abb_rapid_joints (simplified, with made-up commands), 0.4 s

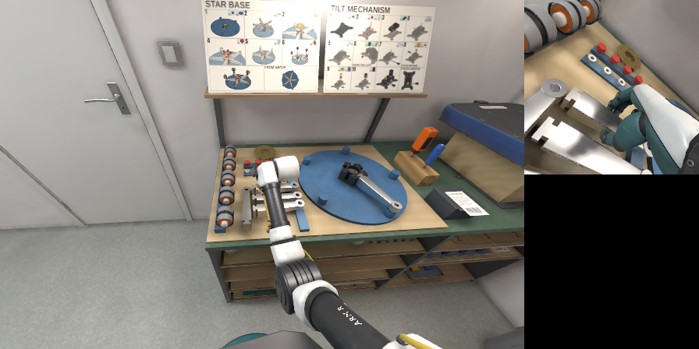R joints 42 -6 80 -10 -78 7, 652 -197 46, 1 0 -100, 99 -11 1, 28, tips 15 25 125, 24 69 125, 6 67 126, -10 40 66, -22 39 60. Torso joints 245. Base. Head -13 35. Camera 139 -22 608, 72 -18 -67, -22 -98 3
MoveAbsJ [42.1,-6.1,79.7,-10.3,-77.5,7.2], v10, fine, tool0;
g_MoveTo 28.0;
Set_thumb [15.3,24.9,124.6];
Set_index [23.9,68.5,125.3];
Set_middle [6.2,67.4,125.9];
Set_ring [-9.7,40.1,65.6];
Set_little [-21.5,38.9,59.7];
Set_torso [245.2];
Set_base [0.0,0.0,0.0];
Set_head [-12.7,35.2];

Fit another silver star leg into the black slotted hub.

MoveAbsJ [42.4,-6.1,80.3,-10.2,-78.4,7.0], v10, fine, tool0;
g_MoveTo 10.7;
Set_thumb [18.3,56.5,113.4];
Set_index [21.7,52.6,121.2];
Set_middle [5.2,52.6,119.5];
Set_ring [-9.7,40.2,60.6];
Set_little [-20.7,39.3,55.7];
